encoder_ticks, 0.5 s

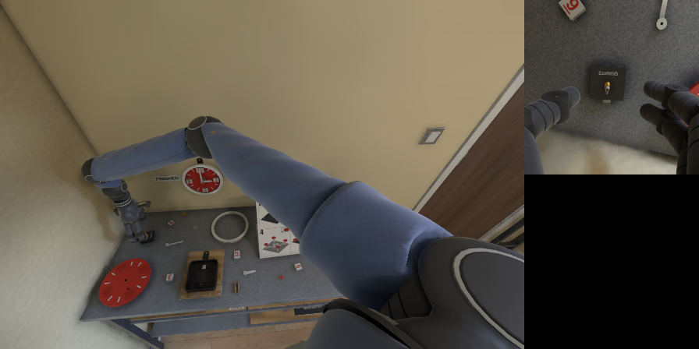R joints 87 -5 -112 58 -70 9 -13, 863 182 81, -1 0 -100, -98 20 1, 72, tips 0 -48 176, 15 46 178, -15 46 178. Torso joints 795. Base. Camera 134 -43 841, 67 -38 -63, -49 -87 0
3042,1990,774,2711,1252,2151,1899,72,0,-48,176,15,46,178,-15,46,178,795,0,0,2048

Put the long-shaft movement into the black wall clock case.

3016,1975,758,2672,1271,2145,1876,72,0,-49,176,15,46,178,-15,46,178,795,0,0,2048
